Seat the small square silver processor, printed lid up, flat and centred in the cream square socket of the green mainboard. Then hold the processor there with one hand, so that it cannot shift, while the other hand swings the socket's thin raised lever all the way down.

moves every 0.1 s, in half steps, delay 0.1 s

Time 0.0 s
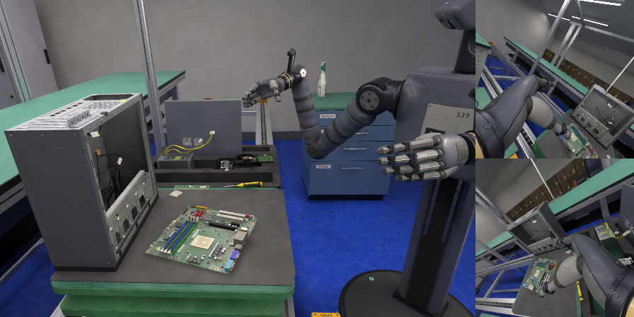C523 R521557511476536410403500525096t515488623i521606624m504606625r487607622l472604602e581616539 L571555383411525537544528585096t515512623i521394624m504394625r487393622l472396602e663619367

hold
Rm500498500
Ri498500500m500481499r500489501l500498501
Ri496500500m500456485r500458494l502476507
Ri495500500m502444462r502436467l506446496
Rm502458456r503448447l507439468
Ri498500500m502482468r502476456l504462454
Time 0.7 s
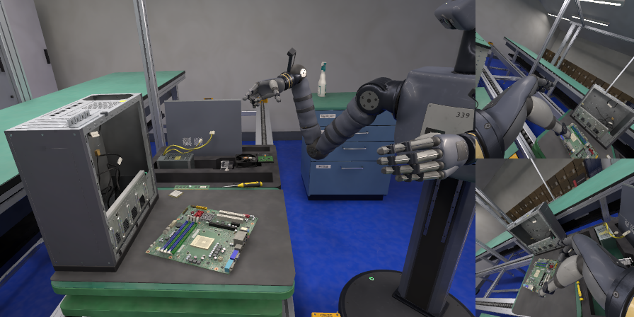C523 R521556511476536410403500525080t515488623i517606624m504562610r488563614l474578609e581616539 L571555383411525537544528585096t515512623i521394624m504394625r487393622l472396602e663619367

Rl502488463
Rm500499494l500500483
Rt500501500i500499500m500500496r500501495l501500494
R492504497502500500500t500509501i500491501
R477508494508502499500t500513501i500488501
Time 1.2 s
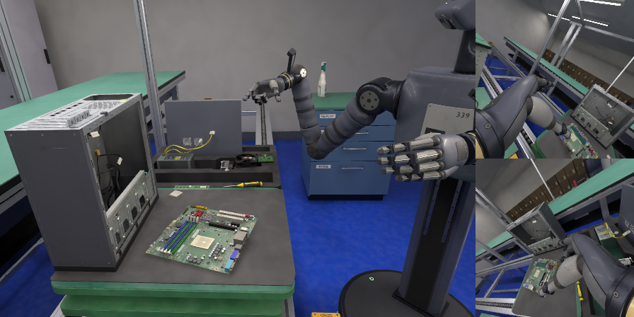C523 R521557511476536410403500525070t515489623i516604624m506544575r490540568l479539560e581616539 L571555383411525537544528585096t515512623i521394624m504394625r487393622l472396602e663619367

R457516490514504499500t500514499i499485495
R438524484520504498500t500512493i500486489
R422534480526506497500t500513487i500488485
R407544475530508497500t500510486i500496493
R401556474532508497500t500505491i500498494
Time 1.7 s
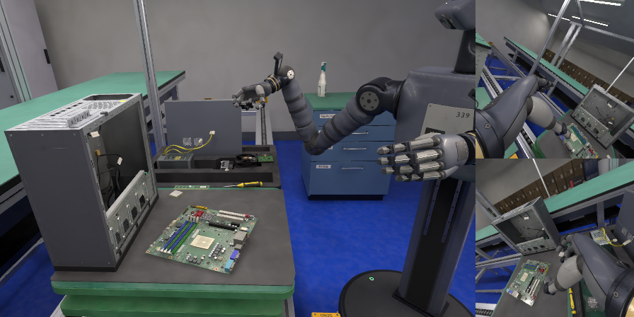C523 R506564508474552418404497528036t515511615i516581612m506544575r490540566l479539559e579612542 L571555383411525537544528585096t515512623i521394624m504394625r487393622l472396602e663619367

R403564474532508499500t499502499i500497498m500500499
R407568475532510499500t500505501i501492497m500500497r500500498l500501498
R409572477530510499500t500500498i500500499m500499500r501500500l500500501
R411576477528508499500m500500501r500500501l500500501
R415582477528508499500t500498498r500500501
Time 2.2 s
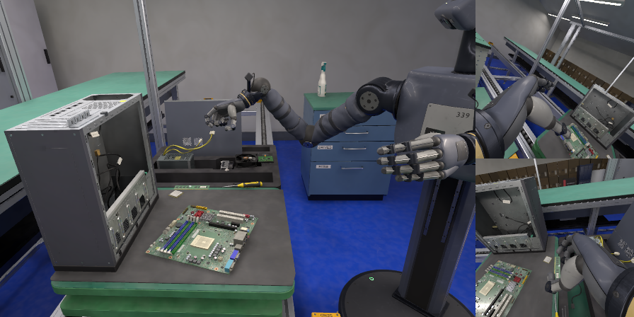C523 R480582502472573438406492533029t515516609i516577609m506543574r490540566l479539559e573605546 L571555383411525537543528585096t515512623i521394624m504394625r487393622l472396602e663619367

R417584478526508497500
R421586478526508497500
R428584481524506500500
R436576483520506500500e468486479
R448564485516506500500
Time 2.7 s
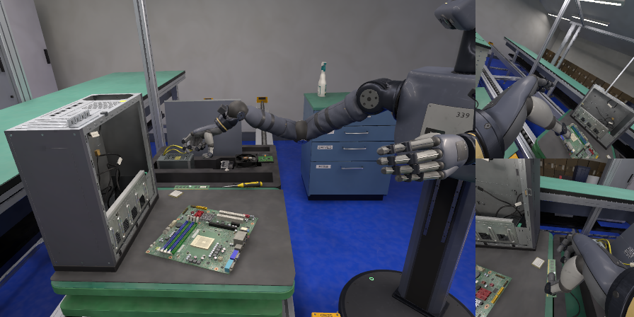C523 R459605498471586458407486535032t515515608i516579609m506544575r490540566l479539560e564599543 L571555383411525537543528585096t515512623i521394624m504394625r487393622l472396602e663619367

R459552488514504501500
R471538491510502501500
R479524494506502501500
R490512497
R496504498
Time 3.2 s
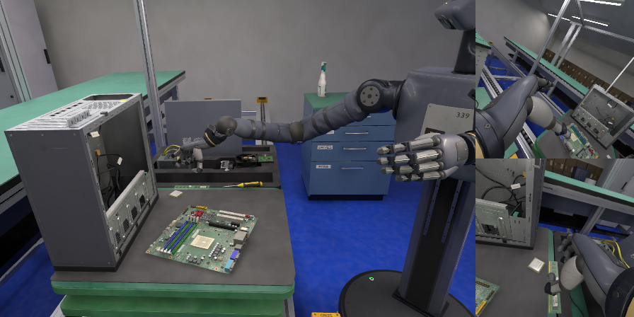C523 R450616496470590468408483536032t515515608i516579609m506544575r490540566l479539560e558598537 L571555383411525537544528585096t515512623i521394624m504394625r487393622l472396602e663619367

hold
hold
R500500498500500498500
R495504494505504493500
R491510489511506489500
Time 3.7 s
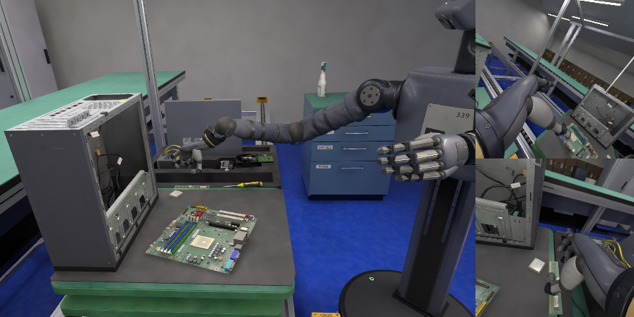C523 R450617496471590468408484536032t515515608i516579609m506544575r490540566l479539560e558599537 L571555383411525537544528585096t515512623i521394624m504394625r487393622l472396602e663619367

R484516484516510484500
R480522478520512478500
R477526474524514475500
R477532472525514473500
R477534474524512477500
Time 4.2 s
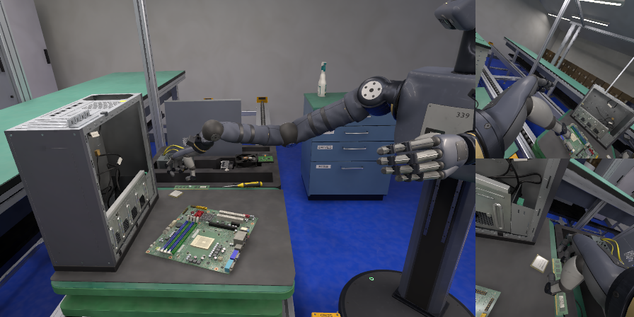C523 R446623491487598486410494544032t515515608i516579609m506544575r490540566l479539560e548595523 L571555383411525537543528585096t515512623i521394624m504394625r487393622l472396602e663619367

R480532478518508482500
R486526485513506487500
R491518491509504491500
R495510494
R500502496502502500500
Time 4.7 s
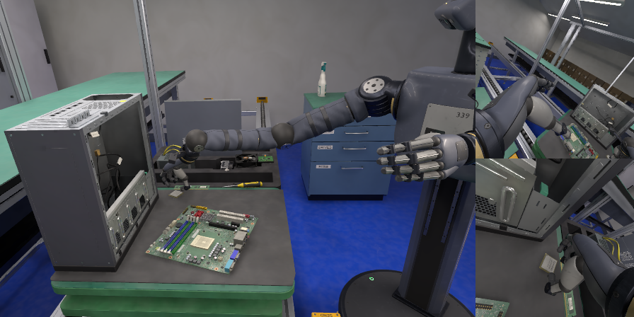C523 R442630488500600500413501549032t515515608i516579609m506544575r490540566l479539560e540589505 L571555383411525537543528585096t515512623i521394624m504394625r487393622l472396602e663619367

hold
hold
R500508502
R500516500
R500520500
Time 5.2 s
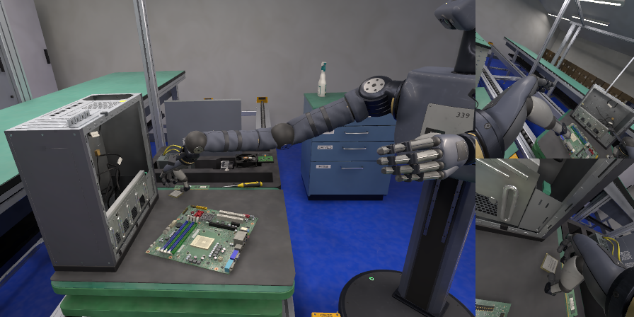C523 R442631488500600500413500550032t515515608i516579609m506544575r490540566l479539560e539589504 L571555383411525537544528585096t515512623i521394624m504394625r487393622l472396602e663619367

R500520500
R502518500
R502514500
R500510500
R500506500
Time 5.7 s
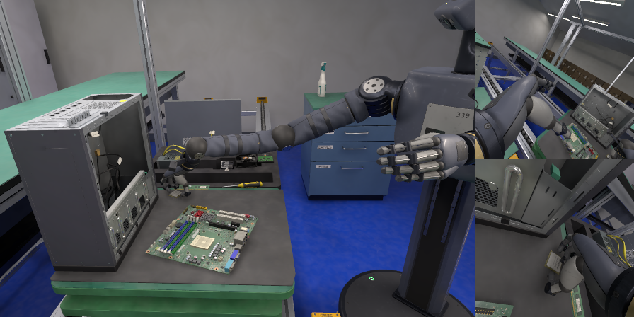C523 R442636487500600500413500550032t515515608i516579609m506544575r490540566l479539560e540590503 L571555383411525537544528585096t515512623i521394624m504394625r487393622l472396602e663619367

R500504500
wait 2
R500502500t501504498i501495499
R500500500
hold
Rt501505500i501495500
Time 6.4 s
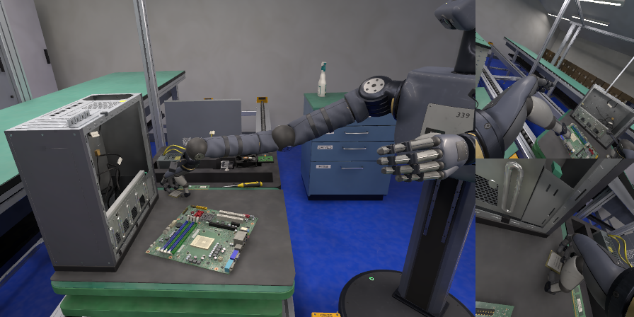C523 R442637487500600500413500550028t516517607i516577608m506544575r490540566l479539560e540591503 L571555383411525537544528585096t515512623i521394624m504394625r487393622l472396602e663620367

Ri501495500
Ri500495500
Rt500502500i499501500
Rt500499499i500498499m500500499r500500499l500500499
Rt500502499i501495498m500500497r500500497l500500498
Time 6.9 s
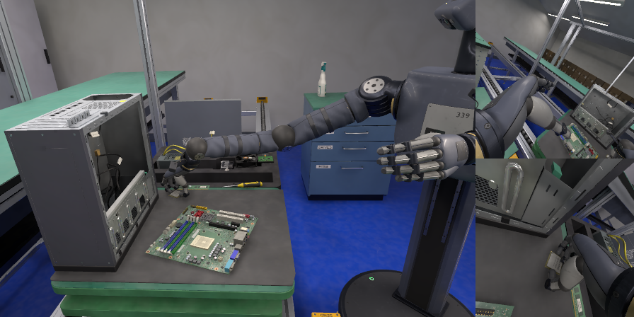C523 R442636487500600500413500550021t517521607i517572608m506544575r490540566l479539560e540591503 L571555383411525537544528585096t515512623i521394624m504394625r487393622l472396602e663619367

Rt500503499i501494498l501500497
Rm500500497r500500497
Rt500506498i501493498m500500497r500500497l501501497
Rm500500497r500500497
Rm500500497r500500497l500500498
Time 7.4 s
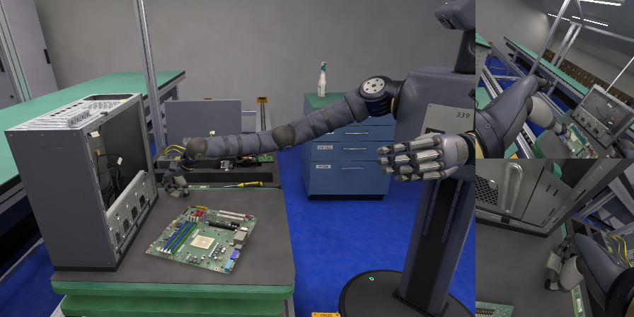C523 R442636487500600500413500550021t517521607i517571607m506544571r490540563l479539557e540591503 L571555383411525537544528585096t515512623i521394624m504394625r487393622l472396602e663619367

R500498500m500500497r500500497l500500498
R502492500
R506484497m500500497r500501497l500501498
R514472497500498500500
R523460492500496500500m501500497l500501498
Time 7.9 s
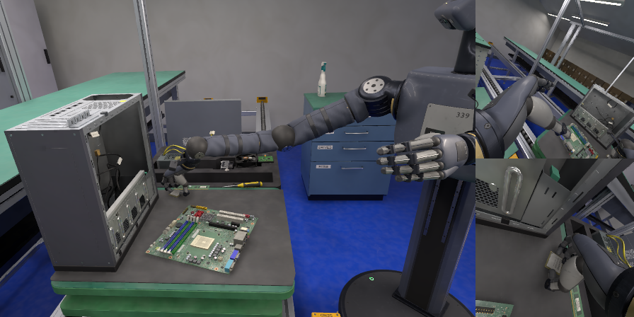C523 R442635487500600500413500550021t517521607i517571608m506544567r490540559l479540553e540591504 L571555383411525537544528585096t515512623i521394624m504394625r487393622l472396602e663619367

R534448482500490500500
R545442467500480500500m500501498r499501499l500501499
R555442446500464500500e510504539
R557444432500452498500
R551460426500446498500r500502499
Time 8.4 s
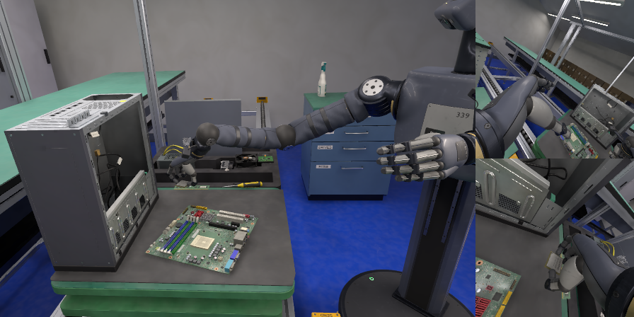C523 R452622480499600500407499536021t517521607i517571608m506545563r490542557l478542551e543593512 L571555383411525537544528585096t515512623i521394624m504394625r487393622l472396602e663619367

R539476428500446498500
R531488428500444498500
R527492429498444498500
R525494431498444500500
R525494431498446500500
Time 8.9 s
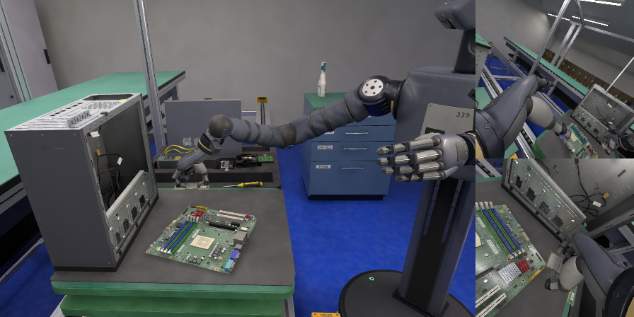C523 R462615461500600501401500487022t517521607i517571608m506545563r490543556l478542551e544593514 L571555383411525537544528585096t515512623i521394624m504394625r487393622l472396602e664619367

R525498429500446500500
R523500427500446500500
R523502427500444500500
R523502427498446500500
R521504429498448500500
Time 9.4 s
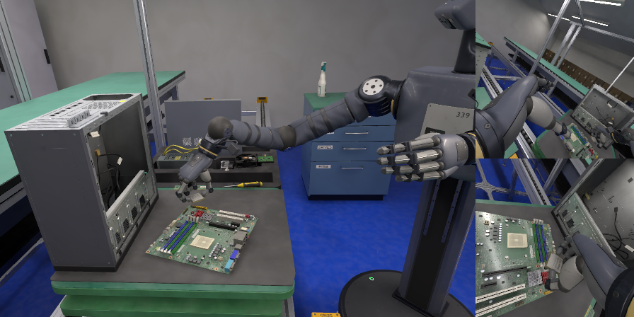C523 R468615442499600501420500440022t517521607i517571608m506545563r490543556l478542551e542593508 L571555383411525537544528585096t515512623i521394624m504394625r487393622l472396602e663619367

R521506433500452500500
R520508440500458500500
R519510446500462500500
R513510454500470500500
R512508465500476500500
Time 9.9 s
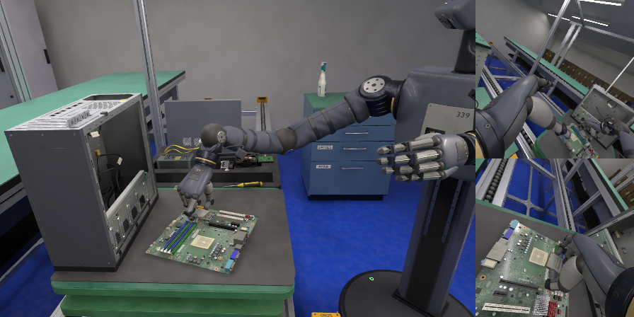C523 R473617425499600501452500412022t517521607i517571608m506545563r490543556l478542551e540591496 L571555382411525537543528585096t515512623i521394624m504394625r487393622l472396602e663619367

R509504475498482500500
R506502483498488500500
R503500490
hold
hold
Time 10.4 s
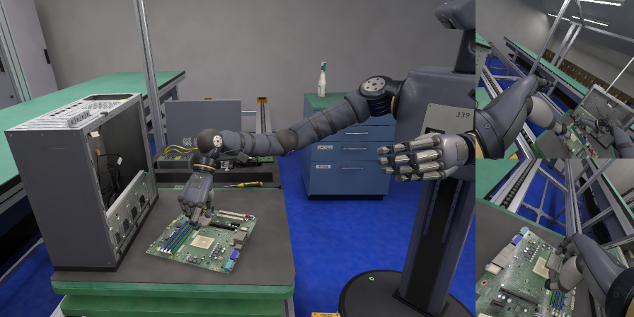C523 R475618418499600500465500406022t517521607i517571608m506545563r490543556l478542551e540590491 L571555383411525537544528585096t515512623i521394624m504394625r487393622l472396602e663619367

R500500502
hold
hold
R498506500500498496500
R496516498499498492500
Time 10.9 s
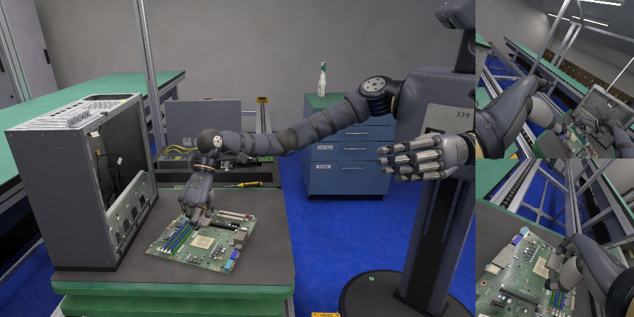C523 R475619418500600500465500406022t517521607i517571608m506545563r490543556l478542551e540590491 L571555383411525537544528585096t515512623i521394624m504394625r487393622l472396602e663619367

R496526498
R498534500
R500538500
R500538500
R500534500
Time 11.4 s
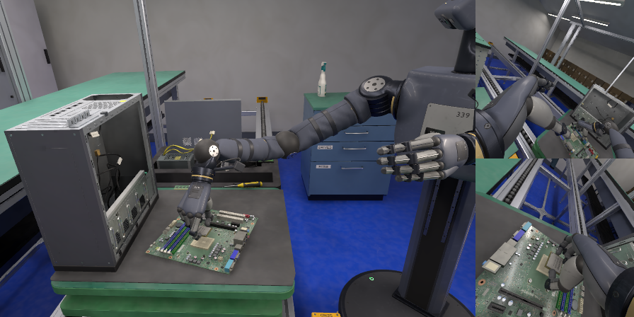C523 R475627418503600499466500406022t517521607i517571608m506545563r490543556l478542551e540592489 L571555383411525537544528585096t515512623i521394624m504394625r487393622l472396602e663619367

R500528500
R502522500
R500516500
R500510500t499505498
R500506500
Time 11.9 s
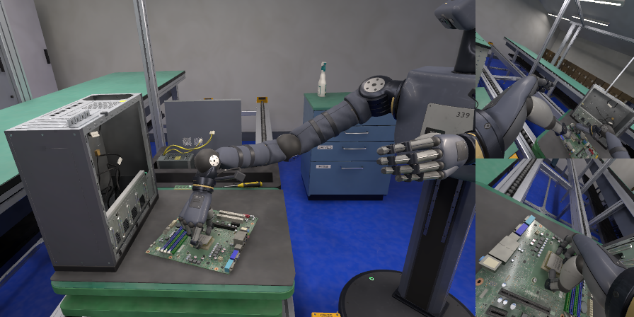C523 R475633418503600499466500406022t517521607i517571608m506545563r490543556l478542551e542594489 L571555383411525537544528585096t515512623i521394624m504394625r487393622l472396602e663619367

R502504500
R500502500
hold
hold
hold
R502500500500502500500
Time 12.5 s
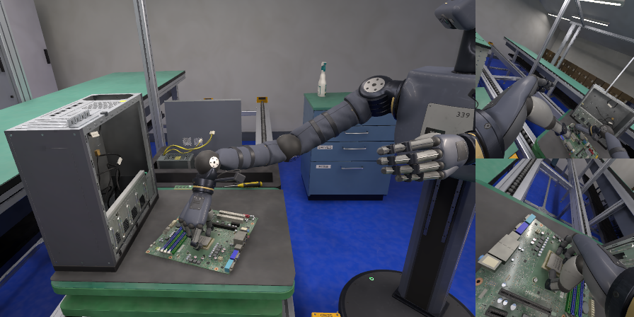C523 R475634418503600499466500406022t516521607i517571608m506545563r490543556l478542551e542594488 L571555383411525537544528585096t515512623i521394624m504394625r487393622l472396602e663619367

hold
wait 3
R500500500500502500500
hold
hold
R500498500
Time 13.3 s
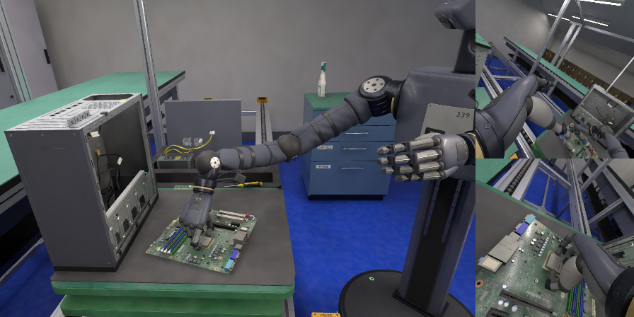C523 R475634418503600499465500407022t516521607i517571608m506545563r490543556l478542551e542595489 L571555383411525537544528585096t515512623i521394624m504394625r487393622l472396602e663619367

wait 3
Rt500502499i501496499
Rt499500500i500499500
Rt500498500i500502500
Rt499497500i499503500
Rt500497500i499504500m500500501
R500500500m500499505r500500503l500500503
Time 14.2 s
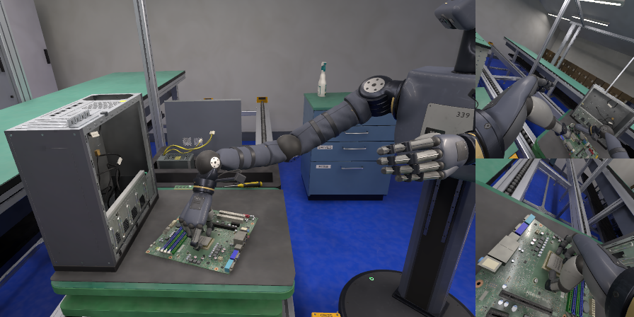C523 R475634418503600499464500407023t516520607i517572608m506545563r490543556l478542551e542595489 L571555383411525537544528585096t515512623i521394624m504394625r487393622l472396602e663619367

Rm500498507r500498506l501498505
Rm500498508r500496505l500499503
Rm500500506r500498505l501498505
Rm500501504r500501503
Rr500501503
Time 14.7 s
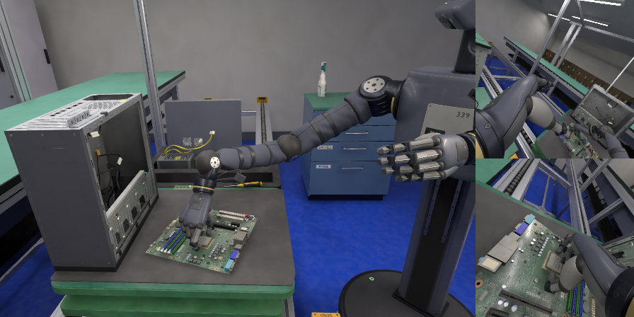C523 R475634418503600499464500407026t516518607i516575608m506543572r490540562l478540556e542595489 L571555383411525537544528585096t515512623i521394624m504394625r487393622l472396602e663619367

Rr500500502l500500502
Rm500500501
Rr500499501 Lt519510495i501491496m500485496r498483493l497493495
Lm500482494r497483493l496495497
Lt517508496m501482494r497483492l495495497
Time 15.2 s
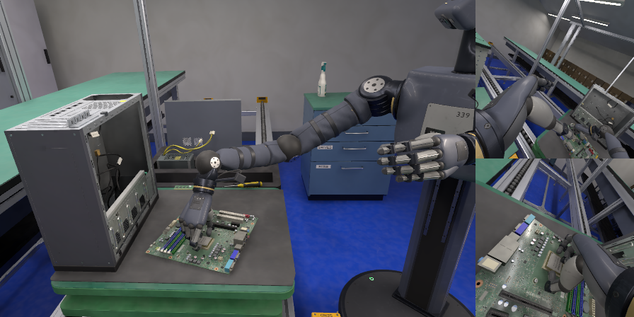C523 R475634418503600499465500407026t516518607i516575608m506544574r490540565l478539560e542595489 L571555383411525537544528585096t525517621i521391623m504386624r487384619l471393601e663619367

Lt512503497m501483491r497484489l496495497
Lt512501497m500484491r498485489l497495496
Lt516500496m500487493r498485488l498495496
Lt515500496m500492496r499490490l498495496
Lt514499496m500494497r500494494l498495496
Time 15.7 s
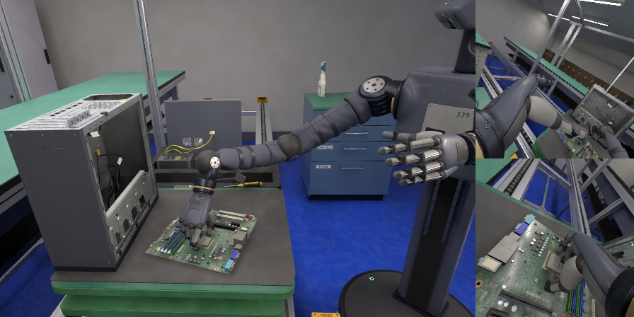C523 R475634418503600499465500407026t516518607i516575608m506544574r490540566l478539560e542595489 L571555383411525537544528585096t548522615i522388622m504360612r483359602l465387596e663619367

Lt516499494m500494497l498496495
Lt517498492m500494496r500499499l498496495
Lt517498492m500494496l499496495
Lt515497492m500494495
Lt513497493m500495496l499496495
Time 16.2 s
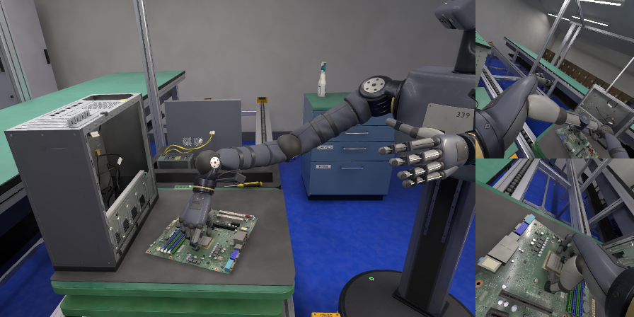C523 R475634418503600499465500407026t516518607i516575608m506544574r490540566l478539560e542595489 L571555383411525537544528585096t573520605i522388622m504351606r482355598l464383592e663619367

R500496500 L492500503496502498500t515496490m500497497l498496495
R500490500 L477500508492504497500t515496488l498496495
R500476500 L457502516483508494500t515497486l498496495
R500460500 L438504523475512491500t514496486l499496495
R501440506498500500500 L419508531467518487500t512494486l499496495
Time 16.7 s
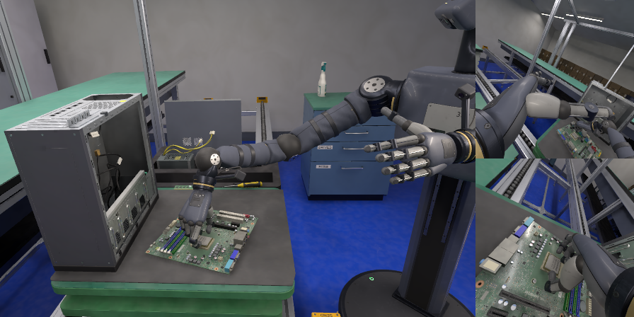C523 R475631418503600499464500407026t516518607i516575608m506544574r490540566l478539560e542594489 L565556385413531539548534581096t596513588i522388622m504347602r482355598l463380590e660617365

R502426516494502503500 L401514536460522486500t512493485l499496495e450426449
R500432540488502505500 L392522541456522484500t511492484l498496495e446414447
R497454571481504508500 L391528539454522485500t509494487l498496495e443404456
R493478589475506513500 L392534543456522484500t508494486e439410476
R489494592473508513500 L394540541456520484500t506494487e436422499
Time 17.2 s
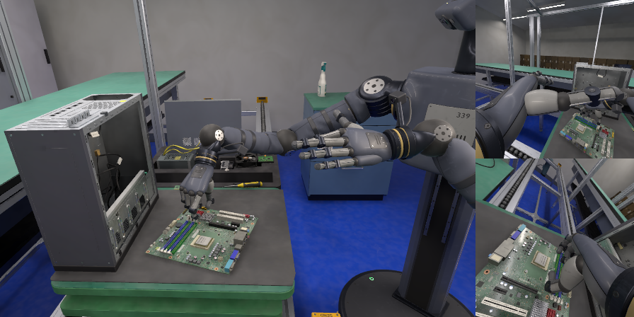C523 R475616426498600491463491408026t516518607i516575608m506544574r490540566l478539560e541594500 L541561394425554538566551556096t613503567i522388622m504347602r482355598l462377585e646598355

R488502582475506511500 L398548541458520484500t506492484e433434517
R489504568479504510500e529516569 L399554539460520484500t505492484e433438529
R491504551485504508500 L403560536460520486500t504494487e434442539
R494502539490504505500 L405564538461520488500t503495489e433436547
R496500523494502503500 L411564537465518488500t502497493e435416549
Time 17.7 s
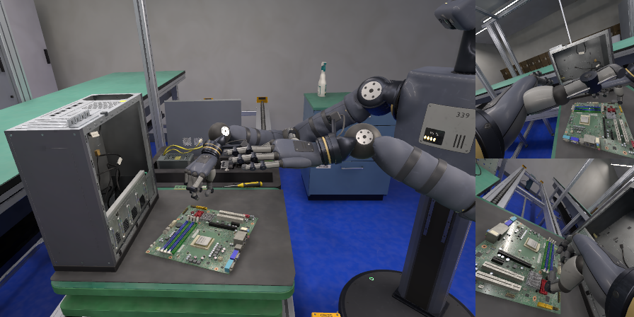C523 R472615446486595471460468414026t516518607i516575608m506544574r490540566l478539560e549599520 L512577406442578524582555517096t622492543i522387621m504347602r482355598l461375583e629580360

R499500510 L421562534469516489500e439408555
L432554525473512491500e447426566
L446544518477510492500e457462571
L459532516481508496500e468484564
L471524513488506497500
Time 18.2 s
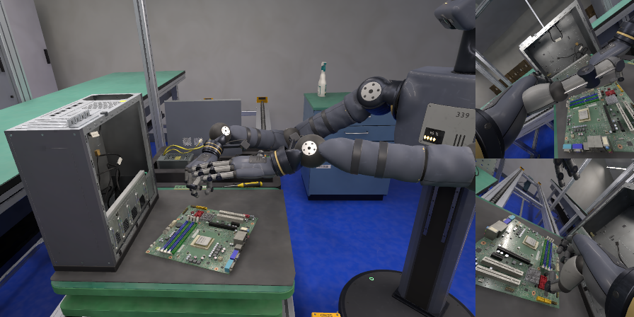C523 R471616448485594469460466415026t516518607i516575608m506544574r490540566l478539560e551600523 L494592413452587509587548492096t623489537i522387621m504347602r482355598l461375583e614561376

L483514508494502499500
hold
hold
L500500498500500500500
hold
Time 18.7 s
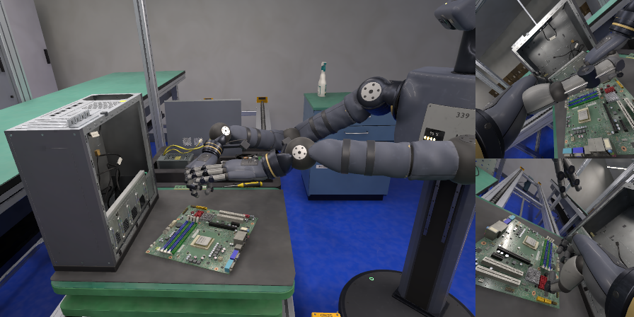C523 R471615448485594469460466415026t516518607i516575608m506544574r490540566l478539560e551600523 L491594414453588506587547489096t623489537i522387621m504347602r482355598l461375583e611561383

hold
hold
Rt504502501i500503501m500500501
Rt526516504i500518507m499499515r500499505l500500501
Rt546536497i502539506m498529546r498509535l500500516
Rt548554483i507556492m498581544r493551554l493522540
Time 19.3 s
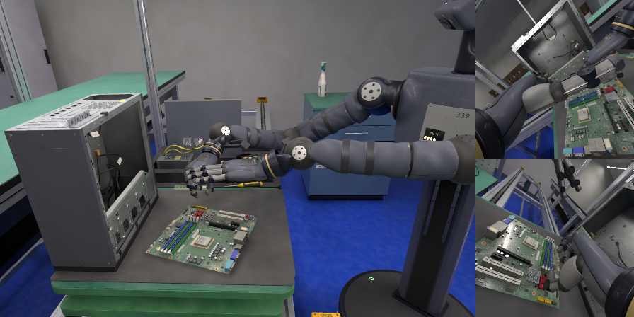C523 R471615448485594469460466415025t523521609i516580611m506543578r490540567l478539560e551600523 L491594414453588506588547489096t623489537i522387621m504347602r482355598l461375583e611561384

Rt525562469i507546485m499602514r493595532l481565536
Rt497554468i508525486m500577486r494595497l479577512
Ri505509493m501534482r499558477l487559489
Rt489514491i504501499m500507494l497523487
Rt495499503i502493507m500475515r500495504
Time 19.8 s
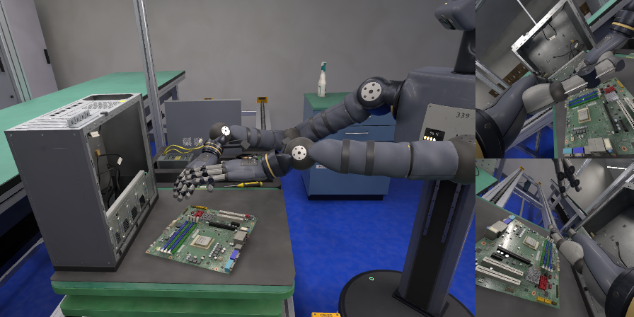C523 R471615448485594469460466415029t564599576i525640601m504647609r482640603l459613594e551600523 L491595414453588506588547489096t623489537i522387621m504347602r482355598l461375583e611561384

Rt493489513i503486512m500420512r503446522l503477512
Rt485482518i502475518m501397473r506402499l513436507
Rt477481515m501423445r507408456l518422474
Rt482488508i501488507m501470449r503448441l513446453
Rt488494503i500492504m500496477l508482458
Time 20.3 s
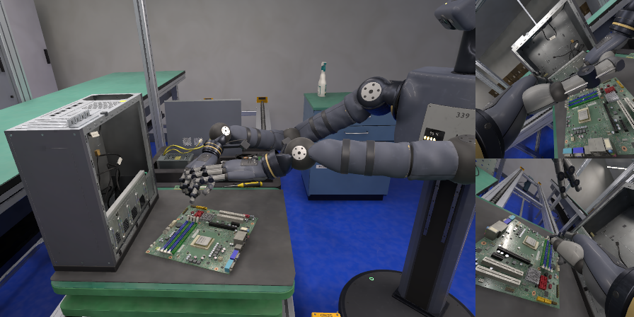C523 R471615448485594469460466415000t548588590i529621616m505552605r489565614l469573604e551600523 L491595414453588506588547489096t623489537i522387621m504347602r482355598l461375583e611561383

Rt496498500i500495502m500500493
Rt499498499m500501494r500501494l501501495
Rm500501496e497490508
Rt500498500r500500498e493472525
Rr500500499e490458535
